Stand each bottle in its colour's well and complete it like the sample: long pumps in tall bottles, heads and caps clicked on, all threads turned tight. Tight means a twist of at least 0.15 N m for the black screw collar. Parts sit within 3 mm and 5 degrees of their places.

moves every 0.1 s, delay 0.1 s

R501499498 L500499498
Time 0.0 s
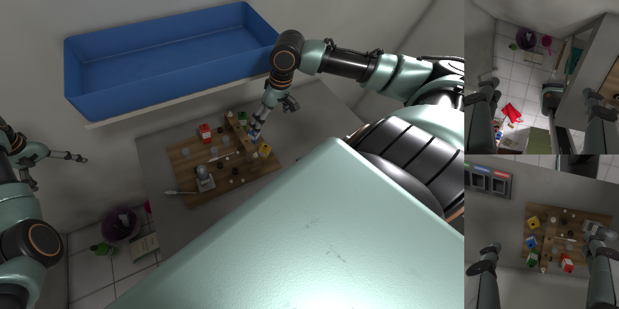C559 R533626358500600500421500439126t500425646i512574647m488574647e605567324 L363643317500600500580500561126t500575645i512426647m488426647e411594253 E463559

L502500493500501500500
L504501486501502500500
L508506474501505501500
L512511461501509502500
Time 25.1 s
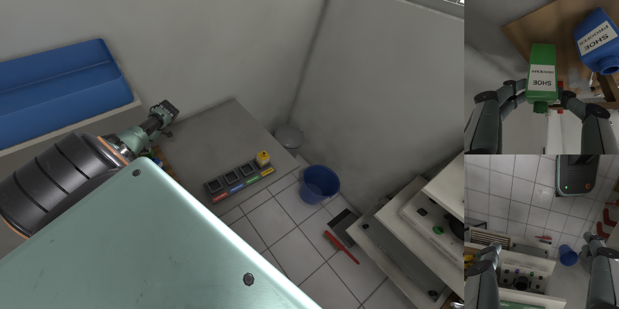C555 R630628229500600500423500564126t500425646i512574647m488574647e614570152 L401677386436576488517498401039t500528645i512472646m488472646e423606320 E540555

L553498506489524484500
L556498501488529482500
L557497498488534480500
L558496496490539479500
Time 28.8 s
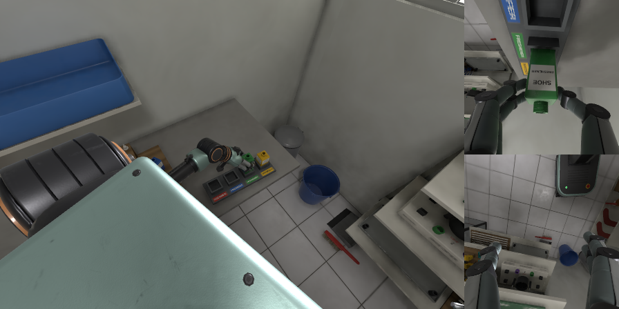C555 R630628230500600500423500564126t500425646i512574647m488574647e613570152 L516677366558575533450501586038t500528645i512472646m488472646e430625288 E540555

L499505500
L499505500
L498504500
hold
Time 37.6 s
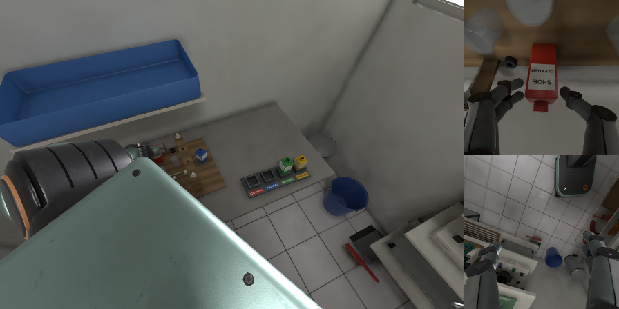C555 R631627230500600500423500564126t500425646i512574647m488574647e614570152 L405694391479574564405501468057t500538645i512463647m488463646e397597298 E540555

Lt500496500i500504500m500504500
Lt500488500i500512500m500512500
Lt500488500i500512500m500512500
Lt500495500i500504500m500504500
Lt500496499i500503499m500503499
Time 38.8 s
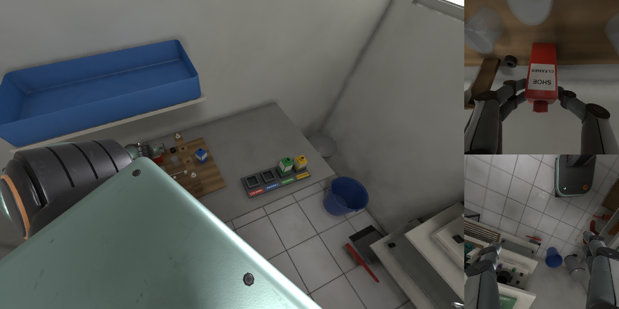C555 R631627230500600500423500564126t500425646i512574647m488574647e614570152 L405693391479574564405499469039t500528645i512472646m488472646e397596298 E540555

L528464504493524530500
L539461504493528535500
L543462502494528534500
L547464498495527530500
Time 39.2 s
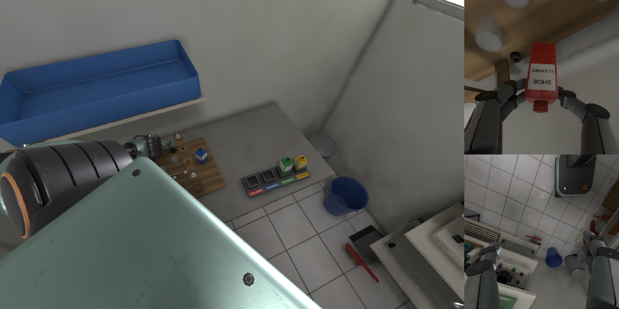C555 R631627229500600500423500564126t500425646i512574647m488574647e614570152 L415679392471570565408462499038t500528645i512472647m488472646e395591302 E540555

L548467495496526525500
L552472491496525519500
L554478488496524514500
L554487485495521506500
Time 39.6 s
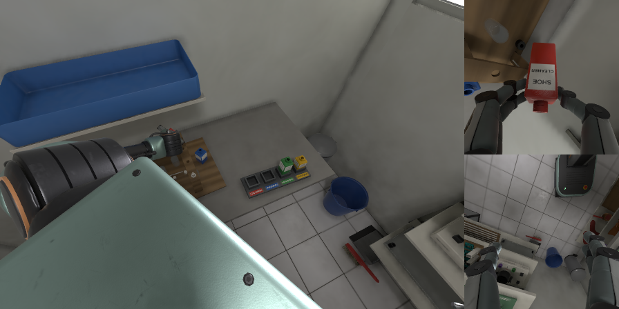C555 R630627230500600500423500564126t500425646i512574647m488574647e614570152 L436666391472564572434433534038t500528645i512472647m488472646e398596301 E540555

L555494484494520499500
L554502483493518494500
L554506482492516490500
L554509481491514488500
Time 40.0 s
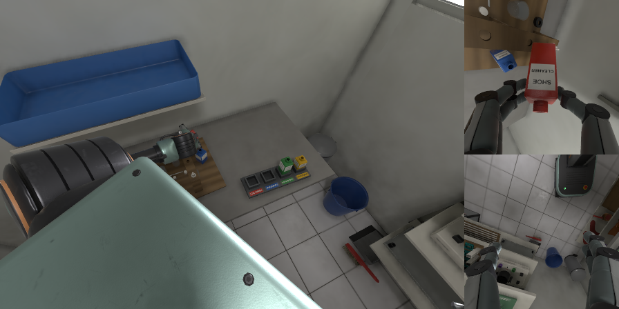C555 R630628230500600500423500564126t500425646i512574647m488574647e614570152 L459663385491569572448435556038t500528645i512472647m488472646e402604296 E540555

L554510480490514487500
L552512479489513486500
L551512479489512486500
L551513478489511485500
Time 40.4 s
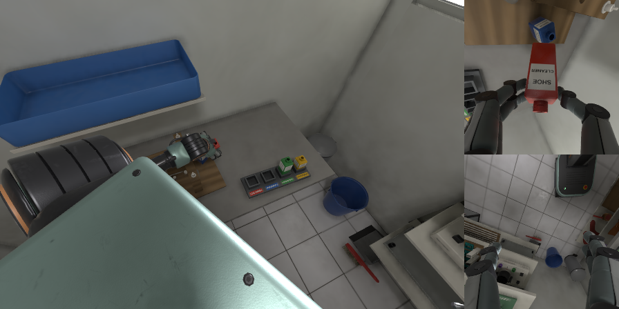C555 R630627230500600500423500564126t500425646i512574647m488574647e614570152 L482668377518578561451453574038t500528645i512472647m488472646e411613291 E540555

L551514477489511485500
L549516476488510485500
L548516477488510485500
L545517478488509484500
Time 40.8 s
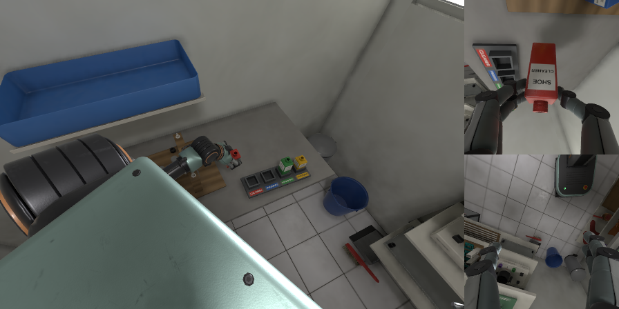C555 R630627230500600500423500564126t500425646i512574647m488574647e614570152 L502673369539580546455473585038t500528645i512472647m488472646e423622286 E540555

L539518480488508486500
L526517485491506490500
L516514491494504493500
L506508496
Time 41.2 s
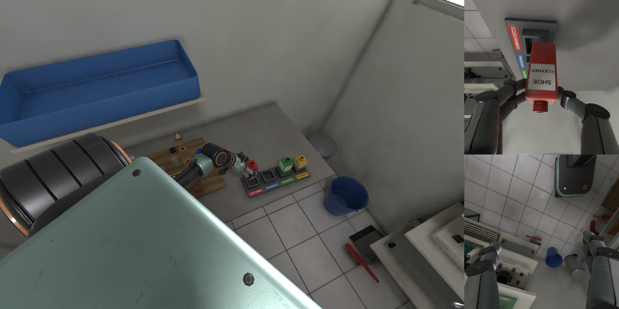C555 R630628230500600500423500564126t500425646i512574647m488574647e613570152 L522681359561575526463497593038t500528645i512472647m488472646e434627284 E540555

hold
hold
L499499499499500500500
hold
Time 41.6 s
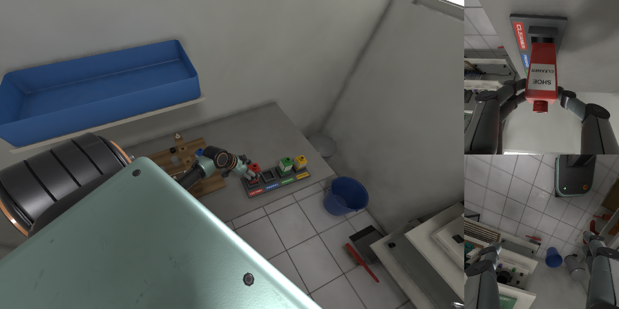C555 R630628230500600500423500564126t500425646i512574647m488574647e613569152 L524683358563574523465501594038t500528645i512472647m488472646e436628284 E540555

L499499500
hold
L498501499501501500500
L498503498
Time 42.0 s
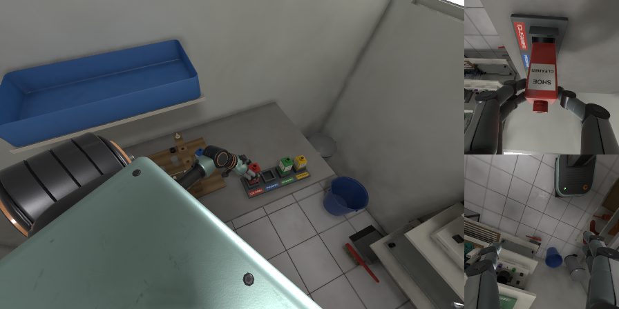C555 R630628230500600500423500564126t500425646i512574647m488574647e613570152 L524683358563574522465502594038t500528645i512472647m488472646e436628284 E540555

L498504498
L498504498
L498505499
L499505499
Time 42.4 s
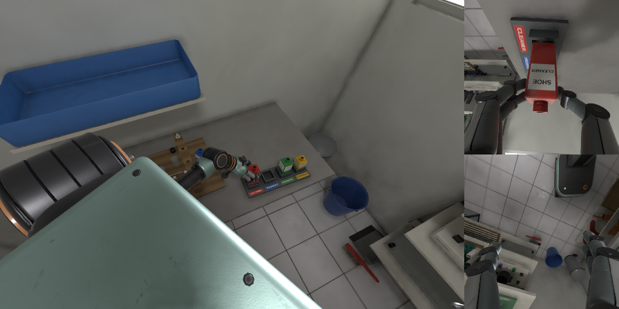C555 R630628230500600500423500564126t500425646i512574647m488574647e613570152 L523685357564574522466501594038t500528645i512472647m488472646e436628284 E540555

L499505500
L499505500
L499505500
L499505500
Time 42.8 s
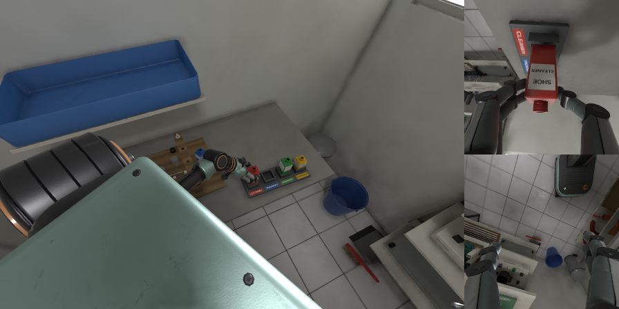C555 R630628230500600500423500564126t500425646i512574647m488574647e613570152 L523688357564574522466501594038t500528645i512472647m488472646e437628284 E540555

L499505500
L499505500
L499506500
L499505500
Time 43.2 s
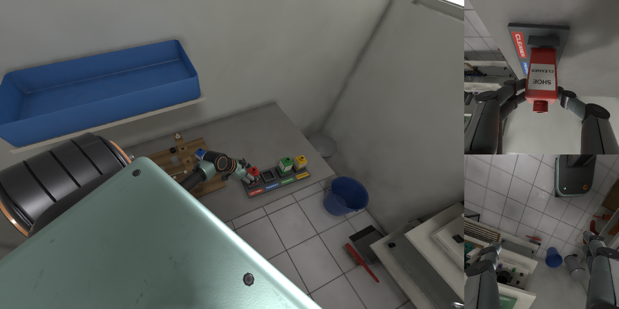C555 R630628230500600500423500564126t500425646i512574647m488574647e613570152 L523690357564574522466501594038t500528645i512472647m488472646e438628284 E540555

L499505500
L499505499
L499505499
L498503499
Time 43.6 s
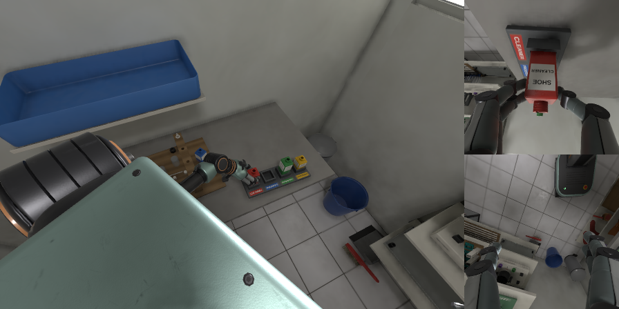C555 R630628230500600500423500564126t500425646i512574647m488574647e613570152 L524692357564574523466501594038t500528645i512472647m488472646e439629284 E540555

L499499500
L498499500
hold
hold
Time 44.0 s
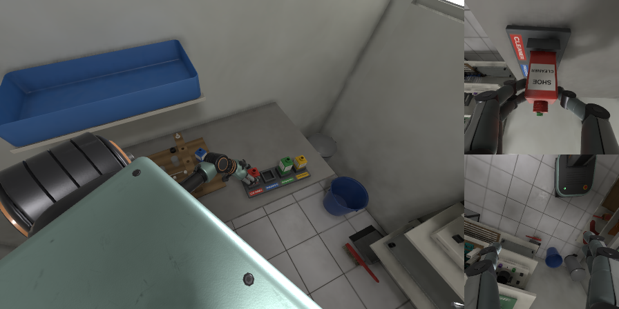C555 R630628230500600500423500564126t500425646i512574647m488574647e613570152 L524692357564574522466501594038t500528645i512472647m488472646e439628284 E540555

hold
hold
L498500499501501500500t500487496i500511497m500511497
Lt500495499i500504499m500504499
L499500500500500500500t500501500i500499500m500499500
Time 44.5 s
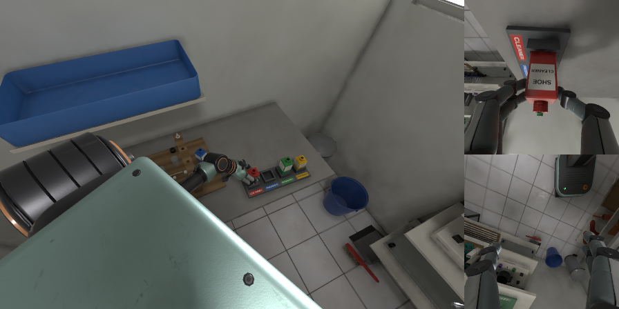C555 R630628230500600500423500564126t500425646i512574647m488574647e613570152 L523692357564574522466501594039t500528645i512472647m488472646e439628284 E540555

L497498499t500502500i500498500m500498500
L490490497t500503500i500497500m500497500
L482481494499499500500t500504500i500496500m500496500
L478477494497495500500t500507500i500493500m500493500
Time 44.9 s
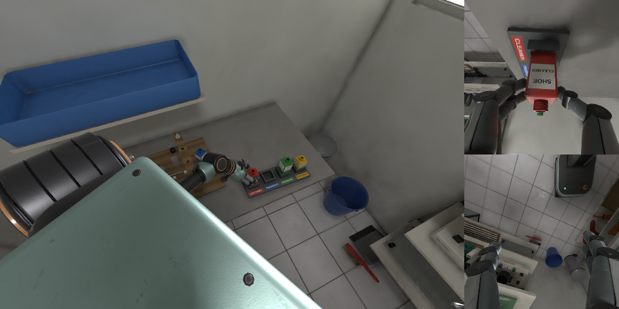C555 R630628230500600500423500564126t500425646i512574647m488574647e613570152 L522691357563574522466501594044t500531645i512470647m488470646e436628283 E540555

L475480496495490501500
L471488505492479504500
L468496515489469505500
L465500522489461506500
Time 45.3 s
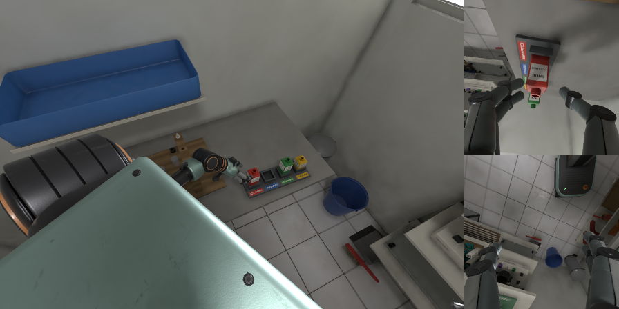C555 R630627230500600500423500564126t500425646i512574647m488574647e614570152 L512684356558577526452506587056t500537645i512464647m488464646e426624283 E540555

L463503526490457506500
L461504529492454506500
L457506532494449505500
L455507534495446505500
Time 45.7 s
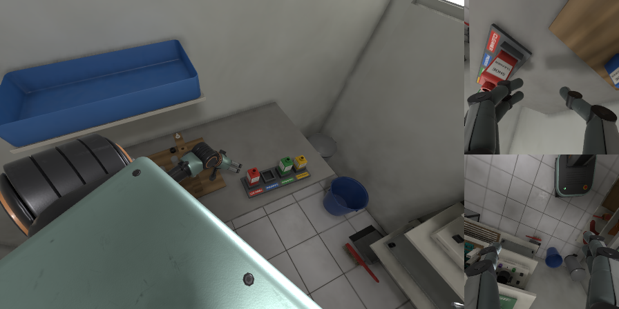C555 R630628230500600500423500564126t500425646i512574647m488574647e613570152 L498685365535585539415511552057t500537645i512463647m488463646e424623285 E540555

L454507533497444506500
L455506531499445506500
L460506527501448506500
L467507521502455505500
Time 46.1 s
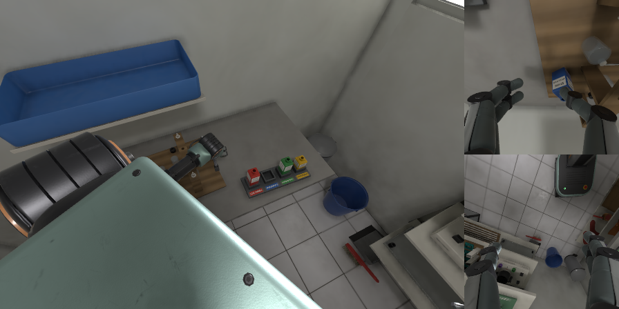C555 R630627230500600500423500564126t500425646i512574647m488574647e614570152 L476688381489589544405504468057t500538645i512463647m488463646e433625294 E540555

L476508514502467503500
L485508508502481502500
L493505503501491501500
hold
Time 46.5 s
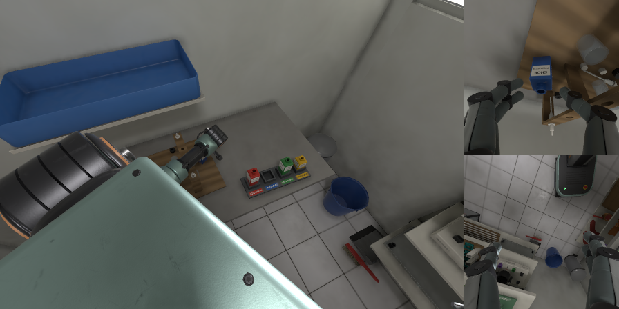C555 R630628229500600500423500564126t500425646i512574647m488574647e613569151 L465691387465587535431501427057t500538645i512463647m488463646e442624301 E540555

hold
hold
L498506502500497500500
L497513505500494500500
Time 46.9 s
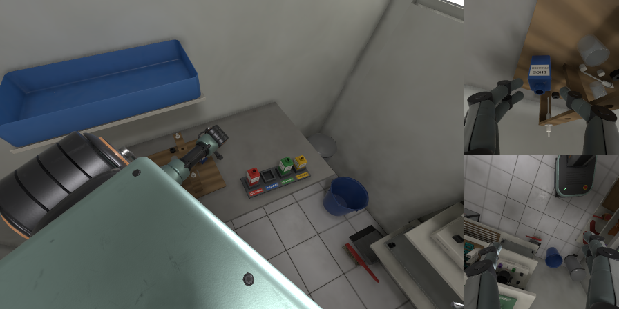C555 R630628230500600500423500564126t500425646i512574647m488574647e613569152 L465692388463587534433501425057t500538645i512463647m488463646e443625302 E540555

L495517507500494500500
L494517507500495500500
L493515506
L494510504
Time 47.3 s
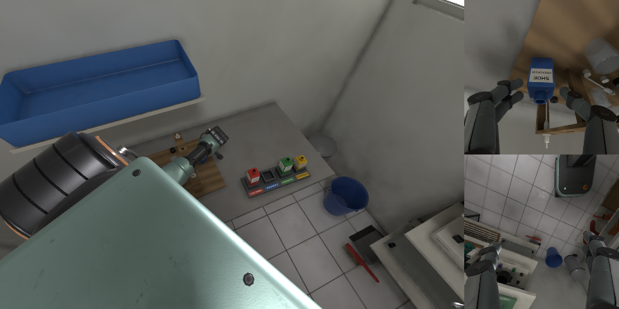C555 R630628230500600500423500564126t500425646i512574647m488574647e613569152 L463698390461587531440501420057t500538645i512463647m488463646e448624306 E540555

L496505501
L498501500
hold
hold
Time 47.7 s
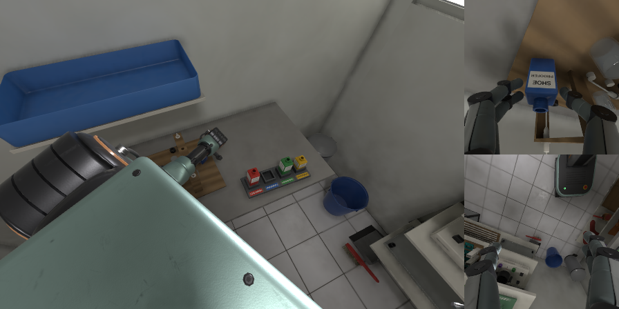C555 R630627230500600500423500564126t500425646i512574647m488574647e614569152 L461701391460587531440501420057t500538645i512463647m488463646e449623307 E540555

Lt500496500i500504500m500504500
Lt500488500i500512500m500512500
Li500512500m500512500
Li500507500m500507500
Lt500496499i500503499m500503499
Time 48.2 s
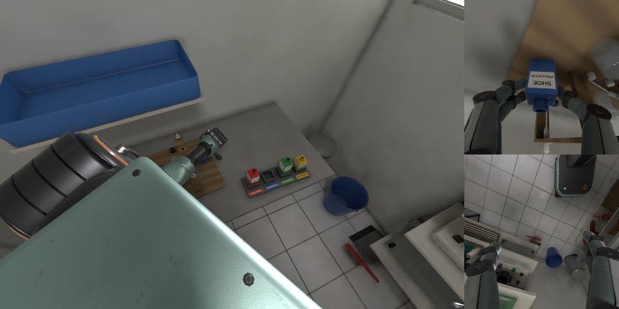C555 R630628229500600500423500564126t500425646i512574647m488574647e613569152 L461701391460587531440501420041t500529645i512471647m488471647e449623307 E540555

Lt500489497i500507498m500507498
Lt500483494i500513496m500512496
hold
L500498500t500483495i500514497m500514497
L503490501499502499500
L509481502498505499500
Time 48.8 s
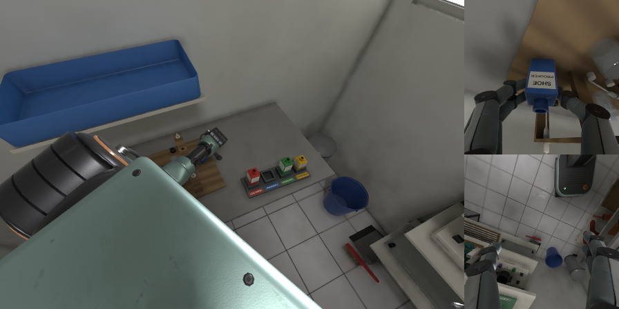C555 R630628230500600500423500564126t500425646i512574647m488574647e613569152 L461701391460587531440501420039t500528645i512472646m488472646e449623307 E540555

L524479503494513498500
L542482503490522497500
L553486502488531496500
L557488499488538495500
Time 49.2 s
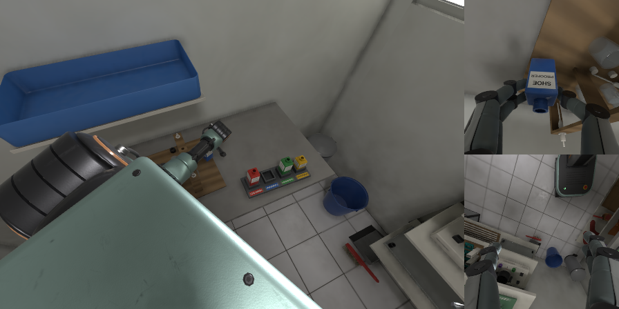C555 R630627230500600500423500564126t500425646i512574647m488574647e614569152 L472694392469590530426497432038t500528645i512472647m488472646e451623308 E540555

L560489494489545494500
L559489490491549493500
L556491485494551492500
L555492482498553492500
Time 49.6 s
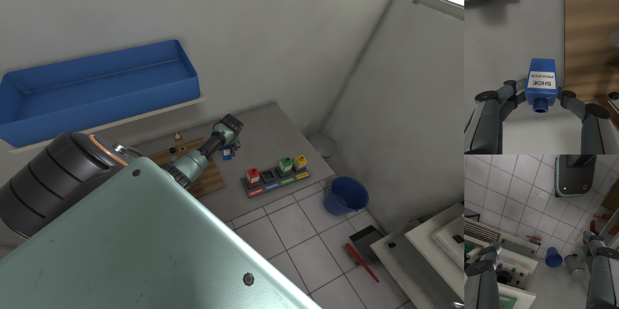C555 R630628229500600500423500564126t500425646i512574647m488574647e613569152 L497690391493596527401497487038t500528645i512472647m488472647e457623309 E540555

L555493477502553491500
L553494474505550490500
L549496471508545491500
L546497469510540491500
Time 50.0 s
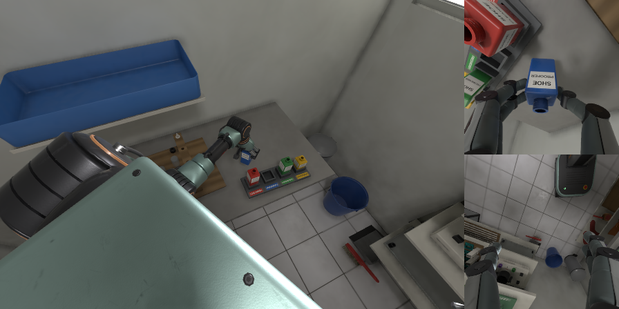C555 R630628229500600500423500564126t500425646i512574647m488574647e613569152 L521687382524595521419507558038t500528645i512472647m488472647e461625304 E540555

L541500467510533492500
L535504467509527493500
L522509477507517495500
L512512486504510497500
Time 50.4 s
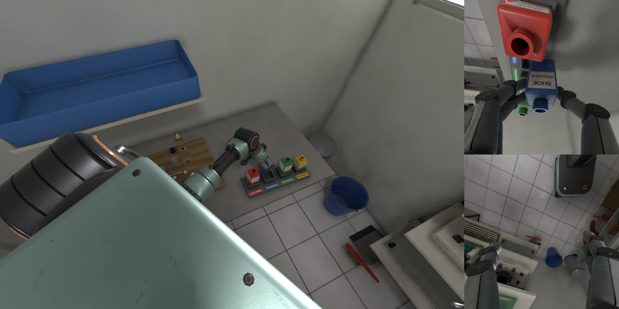C555 R630628230500600500423500564126t500425646i512574647m488574647e613569152 L539687369544588517457504590038t500528645i512472647m488472647e465628296 E540555

L504508494
L500502498500501499500
hold
L498499500
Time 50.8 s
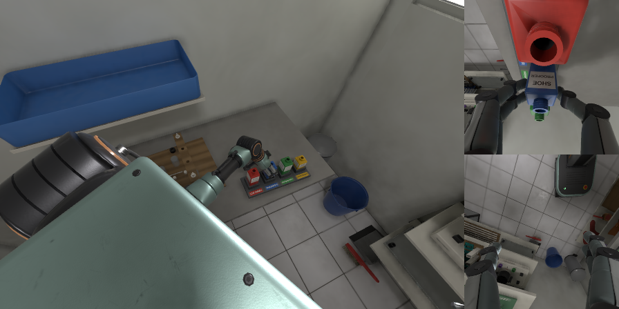C555 R630628230500600500423500564126t500425646i512574647m488574647e613569152 L543691365548586516465501594038t500528645i512472647m488472647e466628293 E540555

hold
hold
L499500500
L498501499
L498503499
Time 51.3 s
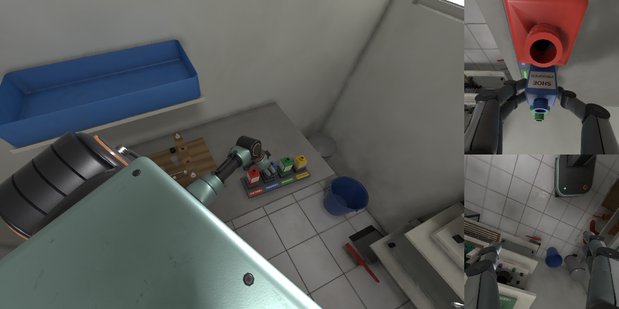C555 R630628230500600500423500564126t500425646i512574647m488574647e613569152 L543691365548586516465501594038t500528645i512472647m488472647e466628294 E540555

L498504499
L499505500
L499505500
L499505500
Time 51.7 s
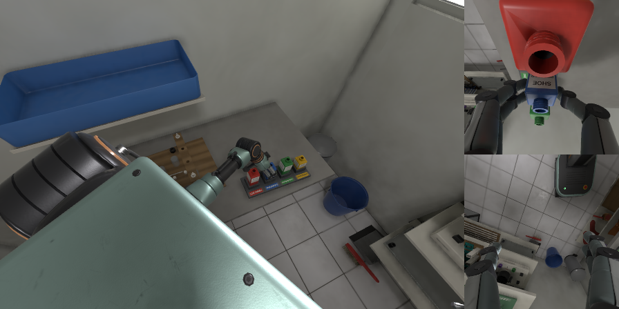C555 R630628230500600500423500564126t500425646i512574647m488574647e613569152 L543693365548586516465501594038t500528645i512472647m488472647e466628294 E540555

L499505499
L499505500
L499505500
L499505500
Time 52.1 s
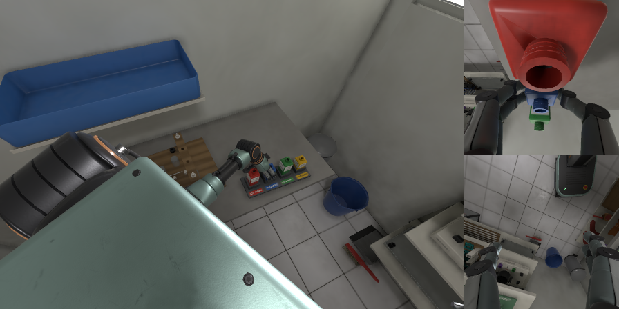C555 R630628230500600500423500564126t500425646i512574647m488574647e613569152 L543695365548586516465502594038t500528645i512472647m488472647e467628294 E540555

L498505500
L499504500
L498505500
L499505500
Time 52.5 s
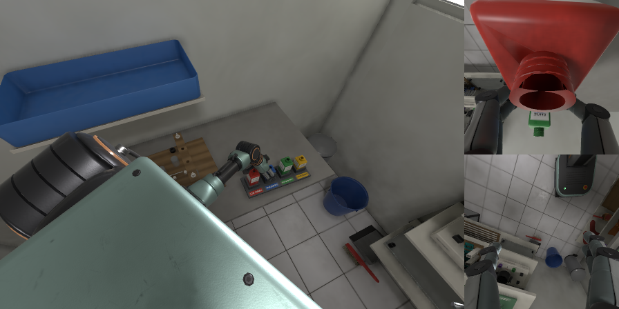C555 R630628230500600500423500564126t500425646i512574647m488574647e613569152 L543698365548586516465502594038t500528645i512472647m488472647e467628294 E540555

L499505500
L499505500
hold
L499499500
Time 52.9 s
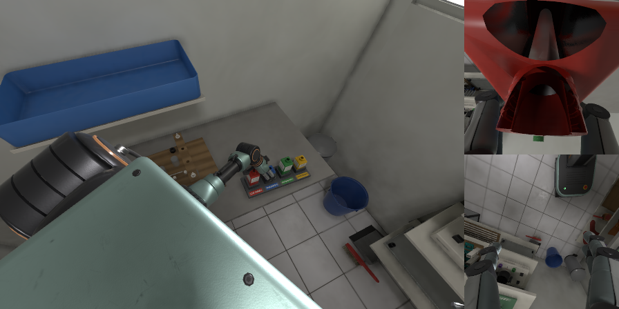C555 R630628230500600500423500564126t500425646i512574647m488574647e613569152 L543700365548586516465502594038t500528645i512472647m488472646e468628295 E540555

L498499500
hold
hold
hold
